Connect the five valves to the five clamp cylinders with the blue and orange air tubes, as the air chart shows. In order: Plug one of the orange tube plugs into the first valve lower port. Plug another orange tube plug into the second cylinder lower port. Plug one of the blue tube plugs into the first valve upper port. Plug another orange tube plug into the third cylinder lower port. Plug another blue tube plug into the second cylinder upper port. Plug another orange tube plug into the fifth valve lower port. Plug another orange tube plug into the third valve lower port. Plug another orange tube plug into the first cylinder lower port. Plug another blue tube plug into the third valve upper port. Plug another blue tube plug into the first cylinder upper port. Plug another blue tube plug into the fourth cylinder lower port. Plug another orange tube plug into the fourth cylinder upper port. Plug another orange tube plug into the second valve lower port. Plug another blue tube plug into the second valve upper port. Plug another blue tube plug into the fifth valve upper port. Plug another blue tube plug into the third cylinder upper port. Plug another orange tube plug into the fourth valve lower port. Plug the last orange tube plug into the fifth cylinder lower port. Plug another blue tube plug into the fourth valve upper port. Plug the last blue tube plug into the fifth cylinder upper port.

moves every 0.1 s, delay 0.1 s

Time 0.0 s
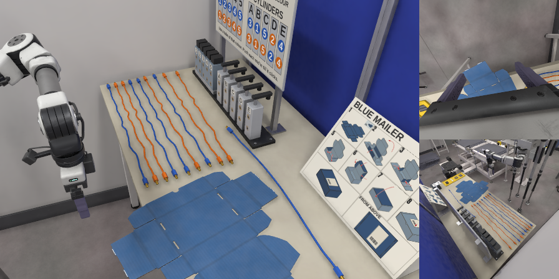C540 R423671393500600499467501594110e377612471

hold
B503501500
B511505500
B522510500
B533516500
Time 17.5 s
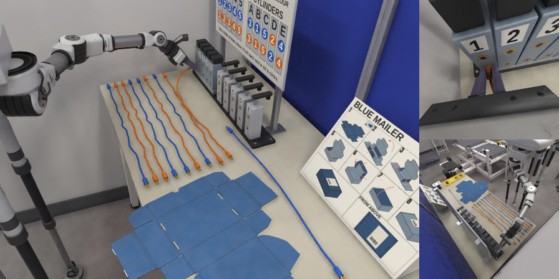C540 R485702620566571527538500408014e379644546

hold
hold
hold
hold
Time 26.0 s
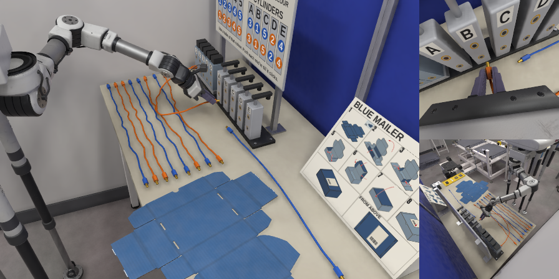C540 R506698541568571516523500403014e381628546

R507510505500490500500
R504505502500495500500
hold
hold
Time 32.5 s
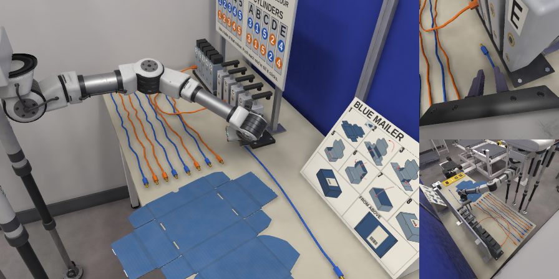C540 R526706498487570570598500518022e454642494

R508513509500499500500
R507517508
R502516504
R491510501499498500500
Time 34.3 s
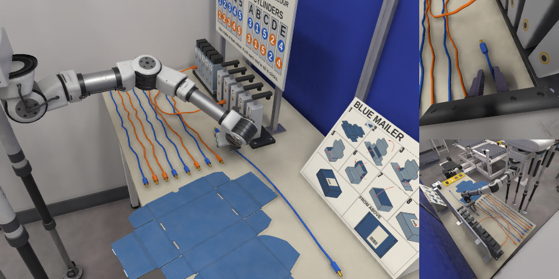C540 R515714500479571567595500530022e451641499

R498500513500490500500
R497501516500488500500
R496501517500488500500
R494500516500492500500
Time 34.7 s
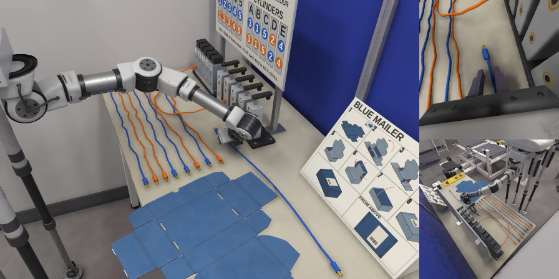C540 R514714505469571564590500544022e452643499

R494499515500497500500
R493499514
R493500513
R493500512
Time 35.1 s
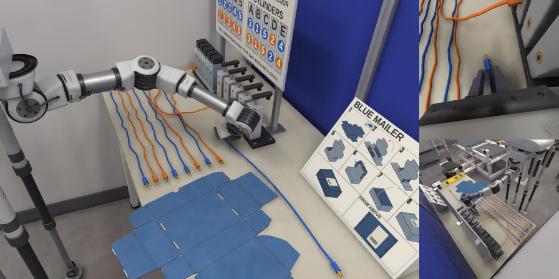C540 R511714511466571562588500548022e450643502

R494500510
R496500507
hold
hold
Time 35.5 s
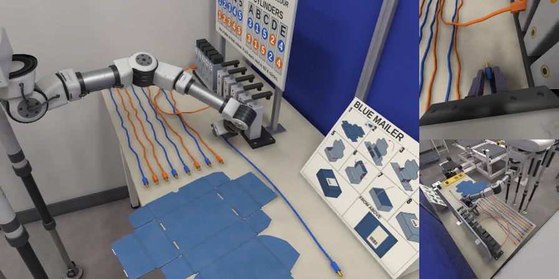C540 R509714515466571562588500548022e448642506

hold
hold
hold
hold
R500500500500500500478
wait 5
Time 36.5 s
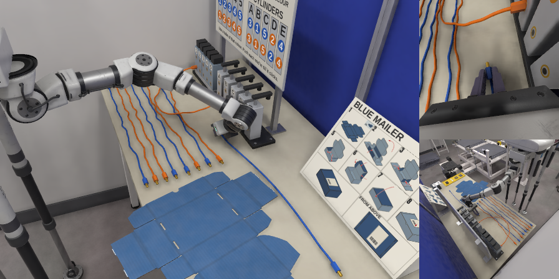C540 R509714515466571562588500548015e448642506

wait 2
R500488500e502482498
R500474499
R501458498501503500500e501460498
R499452497502506502500e497457499
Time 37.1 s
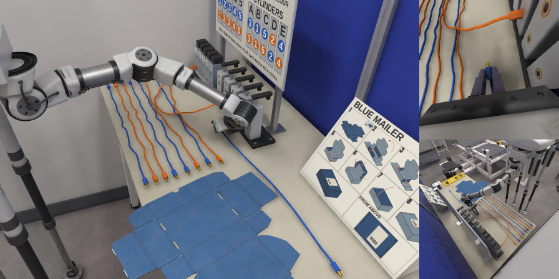C540 R509708515467571562588499548014e448636505

R500448495504511502500
R499451494506515503500
R500452493507517503500
R501454492507517502500
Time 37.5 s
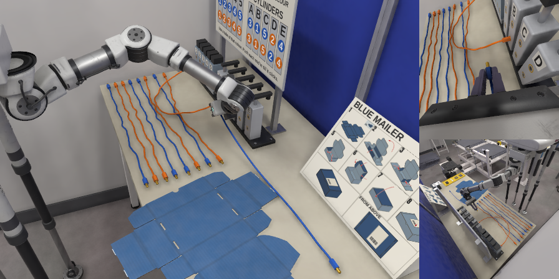C540 R509687513475566571594500533014e445618506

R501455491507517502500
R501456492507518501500
R501456492507518501500e483472503
R501455491507517500500e482473503
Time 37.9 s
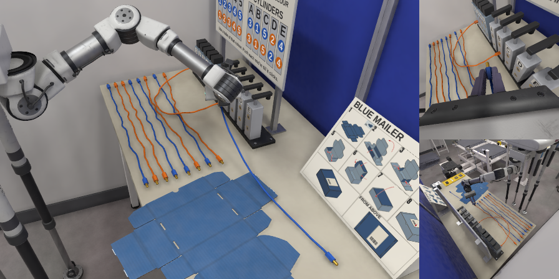C540 R510667509495558581600500507014e439603506

R501455491507517500500e481472502
R502455490508518499500e481481507
R502456490508518499500e481494516
R502456490507517499500e483503520
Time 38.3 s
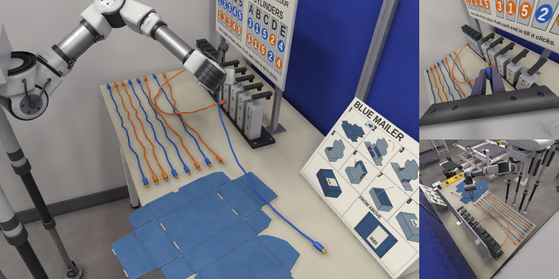C540 R510648505518549586598500480014e431593508

R502456490507517498500e482501518
R502456490507517497500e482502518
R502455489506518497500e483506519
R501456489506518496500e481502517
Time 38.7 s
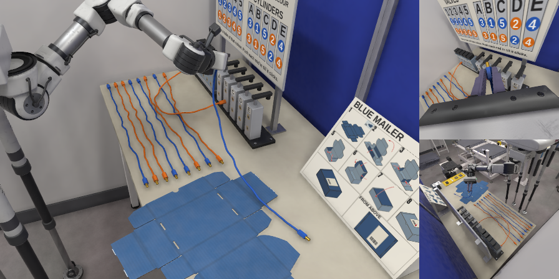C540 R511628501541539582589500455014e424593516

R502456489506517496500e482502515
R502455488506517496500e482502514
R501456489505518495500e484510517
R498457492505518495500e480510518
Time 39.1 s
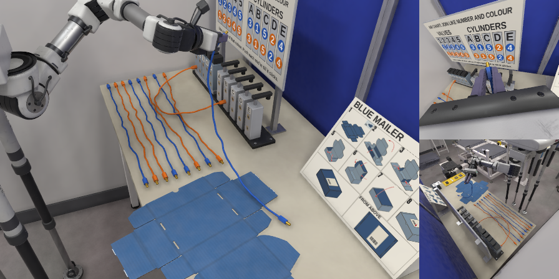C540 R512608496564530571575500433014e416594523

R492460502504517495500e474516523
R485464514504516495500e467525529
R477477530502512496500e458529531
R472490541501507498500e450528528
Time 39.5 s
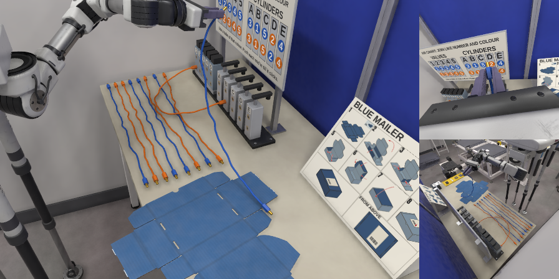C540 R508591496582520554555500417014e405601532

R470499546501504499500e444522522
R471503546500502500500e444520517
R470504547500502500500e447523512
R472505543
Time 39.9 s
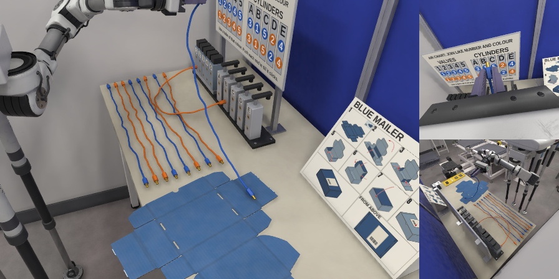C540 R496589515586517548549500413014e383612543

R483503527
R495501509
hold
hold
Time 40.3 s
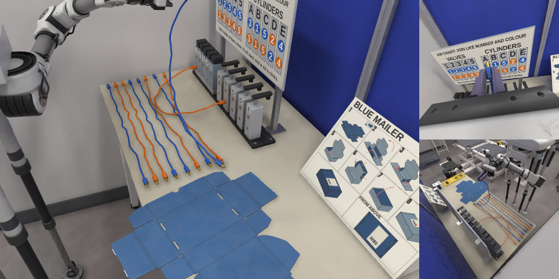C540 R488590527587517547547500412014e370619545

hold
hold
R488502520500501500500
R476506540499502501500
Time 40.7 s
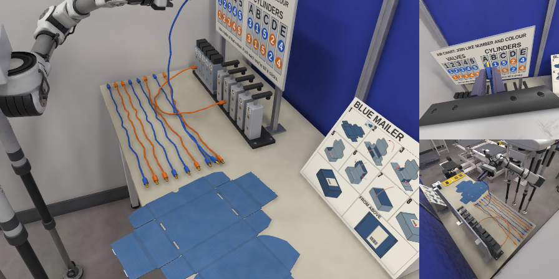C540 R488590527587517547548500412014e370619545

R471511549
R475516548498502502500e461528497
R481525545498502504500
R486532543497501506500
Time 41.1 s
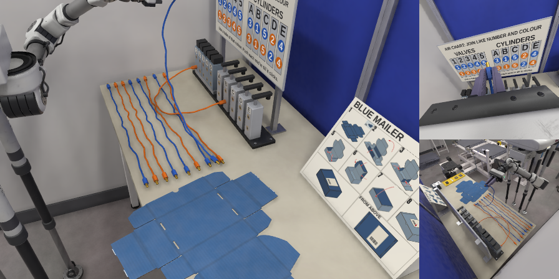C540 R478594546588519544545499411014e354631545

R491538541497501507500
R495542538496501508500
R498545536496501508500
R499546535496501509500
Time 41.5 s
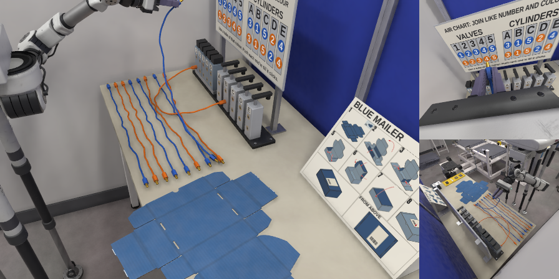C540 R474610564586530541544500410014e347641543

R498546535496501509500
R498545535496501508500e499509499
R498545534496500508500
R498545534496500509500
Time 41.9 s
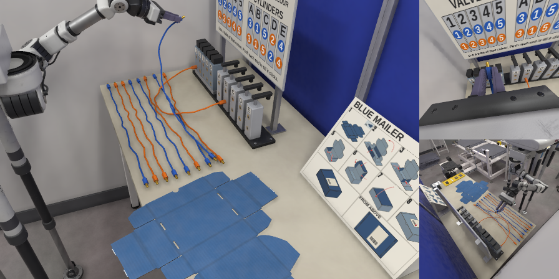C540 R473630579582543538542500409014e346647543

R499545534496501509500
R498545535496501509500
R498545535496501508500
R498544534496501508500
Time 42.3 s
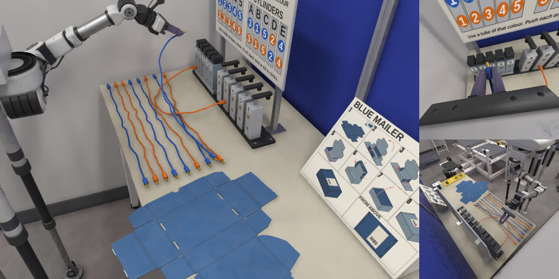C540 R473650594576556534541500409014e350650543

R498544534497501509500
R499543533497501508500
R502541529497500507500
R506538524498500505500
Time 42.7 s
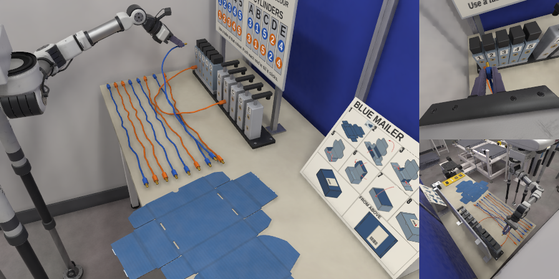C540 R472670608569566529539500408014e358652544

R510533517499500503500
R511528512
R511521508
R510516505
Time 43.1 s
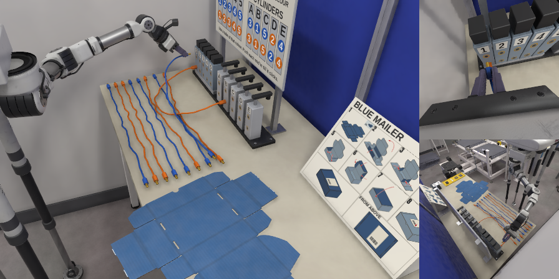C540 R476685616566570527538499408014e367655545

R506509503
hold
hold
hold
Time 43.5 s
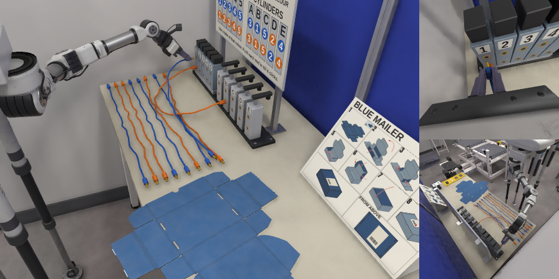C540 R479689618566570527539500408014e371657545

R500500499500500501500
hold
R500499500
hold
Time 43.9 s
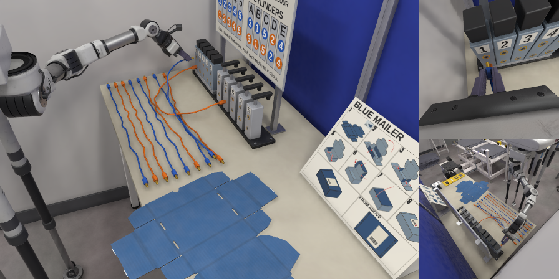C540 R479689618565571527539500408014e371656545

hold
hold
R504499502500503500500
R508498504500505499500
R509498505
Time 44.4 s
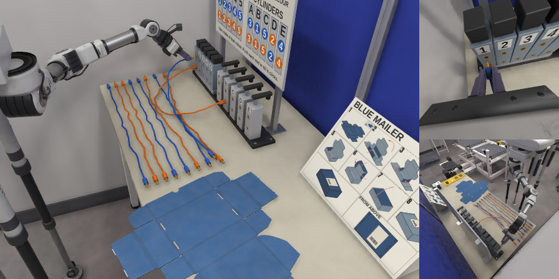C540 R479689618566571526537500407014e372656545

R508499504
R508499503
R508499503
R509499504
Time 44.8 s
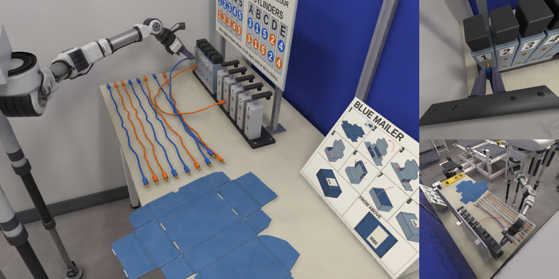C540 R483689620566571524535499406014e377655545

R509498504
R509498504
R509499503
hold
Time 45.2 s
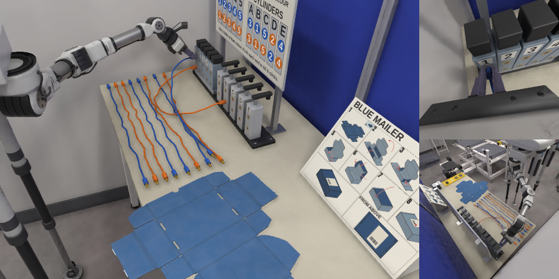C540 R485689621566572523534499406014e381654545

hold
R503499501
R499499499
hold
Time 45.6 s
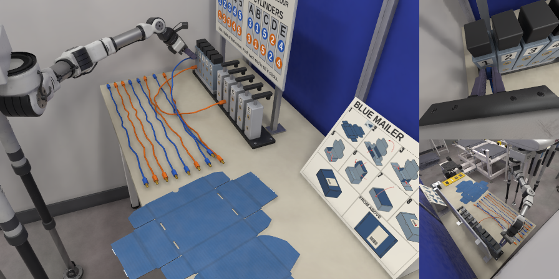C540 R485689621566571524535500406014e381654545

hold
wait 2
R499498499500501500514
R499498499500501500508
hold
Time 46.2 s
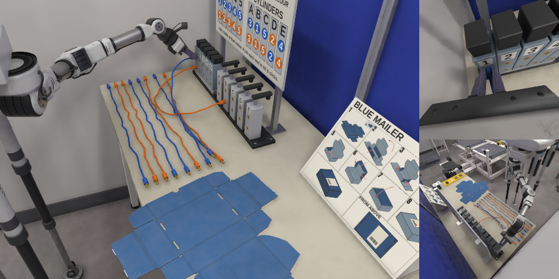C540 R485689621566571524535500406014e380654545

hold
hold
hold
hold
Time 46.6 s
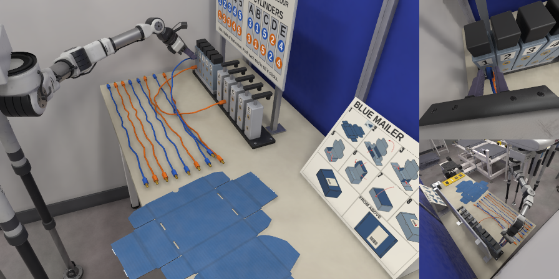C540 R485688620567571524534500406022e380654545

hold
R493493497500503500500
R487486492500507500500
R483480481500512500500
R485480468500516500500
